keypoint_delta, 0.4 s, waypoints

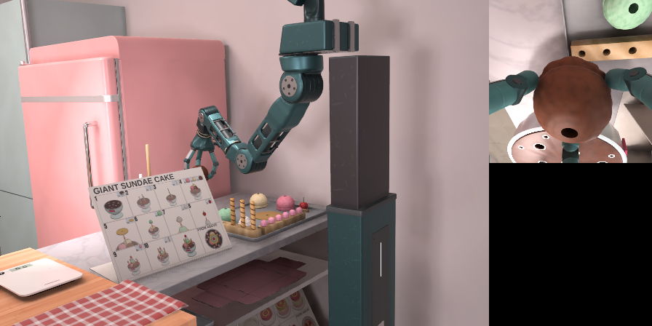R -193 357 1942, -18 98 -4, 21 -1 -98, 73, tips 0 -43 152, 40 23 152, -39 23 152. Base. Camera 563, -1 16 99, 100 4 0

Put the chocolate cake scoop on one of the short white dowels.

R400433410494499479506500513t500503500i496497499m504498500 B500500500
